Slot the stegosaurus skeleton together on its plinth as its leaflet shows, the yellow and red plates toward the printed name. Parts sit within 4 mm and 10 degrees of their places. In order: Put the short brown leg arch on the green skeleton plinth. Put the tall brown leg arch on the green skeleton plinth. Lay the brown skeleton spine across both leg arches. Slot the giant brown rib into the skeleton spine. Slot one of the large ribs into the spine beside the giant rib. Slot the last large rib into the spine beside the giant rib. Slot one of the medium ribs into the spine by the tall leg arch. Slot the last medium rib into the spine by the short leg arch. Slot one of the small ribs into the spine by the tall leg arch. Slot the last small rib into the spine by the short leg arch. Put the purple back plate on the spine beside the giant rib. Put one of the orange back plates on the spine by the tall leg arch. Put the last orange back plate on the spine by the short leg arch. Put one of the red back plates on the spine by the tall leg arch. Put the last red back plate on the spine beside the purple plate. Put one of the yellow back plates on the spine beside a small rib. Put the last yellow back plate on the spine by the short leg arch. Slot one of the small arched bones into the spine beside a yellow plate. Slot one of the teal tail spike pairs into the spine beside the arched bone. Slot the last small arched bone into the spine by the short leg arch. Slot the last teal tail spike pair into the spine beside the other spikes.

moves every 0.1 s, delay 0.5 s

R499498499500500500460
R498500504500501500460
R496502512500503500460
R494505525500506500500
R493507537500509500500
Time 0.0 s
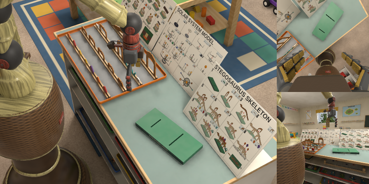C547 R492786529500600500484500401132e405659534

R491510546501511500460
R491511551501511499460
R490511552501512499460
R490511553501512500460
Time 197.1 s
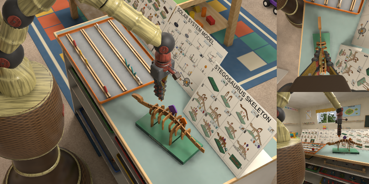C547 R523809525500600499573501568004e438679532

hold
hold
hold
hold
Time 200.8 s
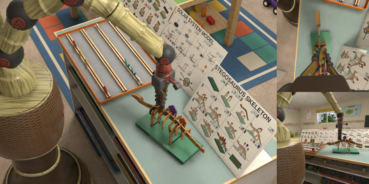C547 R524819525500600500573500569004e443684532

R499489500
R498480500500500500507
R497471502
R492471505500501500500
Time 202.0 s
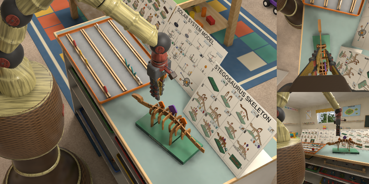C547 R516809531500600500575500566020e432675536

R457516532501505500500
R457517533501505500500
R457517533501504501500e495499517
R456517532501504501500
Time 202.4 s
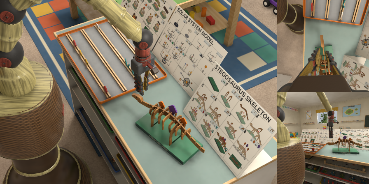C547 R499816545500600499579500561020e425671542

R457517532501505500500
R458518531501505500500
R464519527501504500500
R471522521501503501500
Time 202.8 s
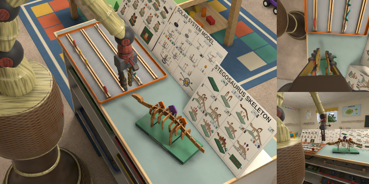C547 R481824559501600500583500556020e420670549

R482521513501502501500
R492517505
R497511501
R498506499
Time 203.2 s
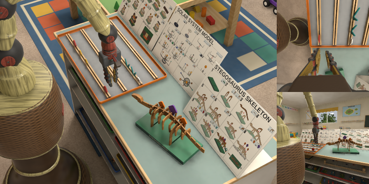C547 R463832572501600499587500550020e417671557

R499502499
hold
hold
hold
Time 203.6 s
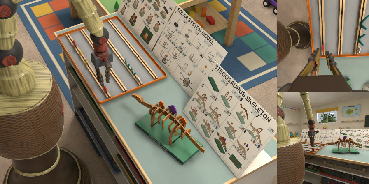C547 R457841577500600500588500548020e421676562

hold
hold
hold
hold
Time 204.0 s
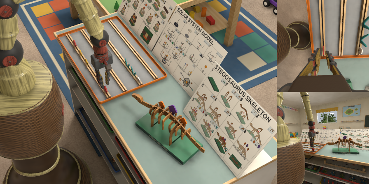C547 R457842577500600500588500548020e421676562

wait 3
R501502498
R502506499
R501511499
R500514499500500499500
R498514498
R499511499
R499508499
R499506499
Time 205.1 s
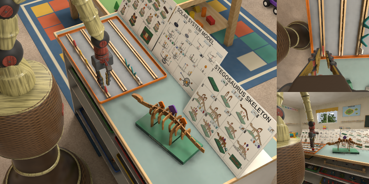C547 R458845577500600500588500548020e424679563

hold
hold
R499498499500500500480
hold
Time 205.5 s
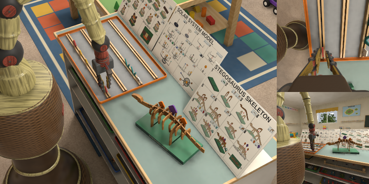C547 R457851577501600500588500548020e427683564

hold
R499499499
hold
hold
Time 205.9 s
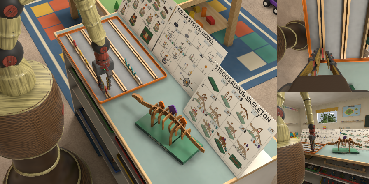C547 R457852577501600500588499548020e428683565

hold
hold
hold
hold
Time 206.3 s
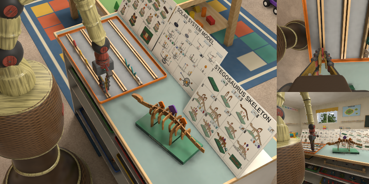C547 R457852577501600500588500548005e428684565

R499490499
R500481499
R504471495
R509467490500499500500
R519468480500498500500
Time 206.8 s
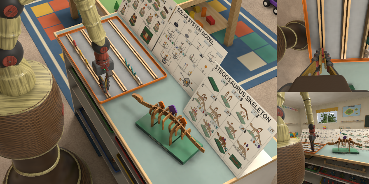C547 R457852577501600500588500548004e428684565

R529474471500497501500
R536478466500497501500
R537479463499497500500
R536479463499497499500
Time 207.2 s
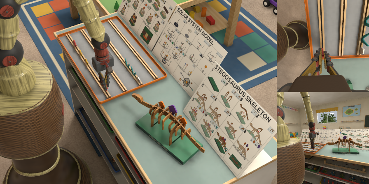C547 R460840575501600500587499549004e422676560

R536479463499496499500
R536480462499496500500
R538479462499497500500
R537480462499497500500
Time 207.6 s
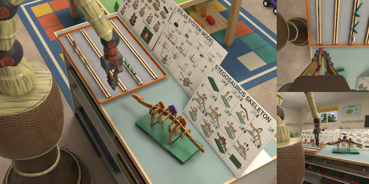C547 R473832563500600501585500552004e422672551

R537479463499496500500
R537479463499496499500
R537479463499497499500
R536480463499497500500
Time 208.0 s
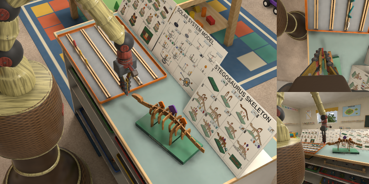C547 R491823546500600501582500557004e425672542

R536480463499496500500
R537481463499496499500
R537483463499497499500
R536485463499497499500
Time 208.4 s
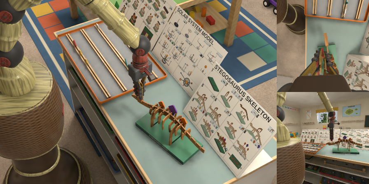C547 R506814530500600500579500561004e430673535

R535487464500496499500
R529494470500497499500
R522502478499498500500
R512509488
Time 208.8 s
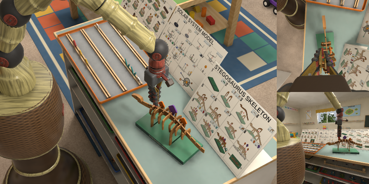C547 R520808517500600500576500565004e436677529

R505512495499499499500
R501510499
R499505500
R499501500
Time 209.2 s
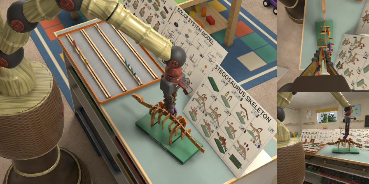C547 R534806504499600500573501568004e444685522

hold
hold
hold
hold
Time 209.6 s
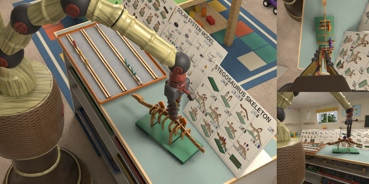C547 R535810502500600499573501569004e447687521

R498498501
R498498502
hold
hold
R499498501
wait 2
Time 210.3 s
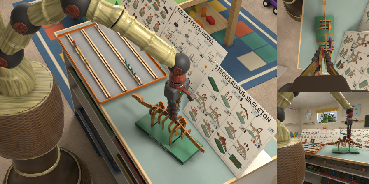C547 R535811502500600499573501569004e447687521

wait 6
R498501501
R498503501501500500500
R499505501
R499505500
R499505500
R499503501
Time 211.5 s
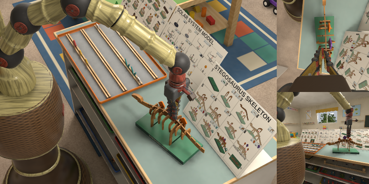C547 R535811503500600499573501569004e447688522

R499502501
R498502501
hold
hold
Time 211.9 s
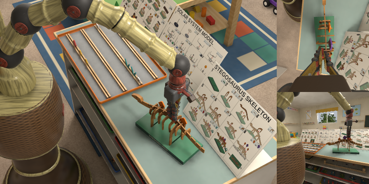C547 R535813503500600500573500569004e448689521

hold
hold
hold
hold
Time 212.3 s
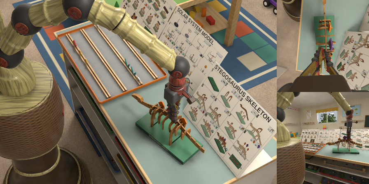C547 R535815503500600500573500569004e448690521

R499499501
R499500501
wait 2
R499498500
hold
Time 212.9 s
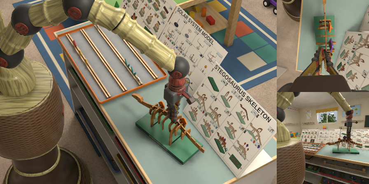C547 R535815503500600500573500569004e448690521

hold
hold
hold
hold
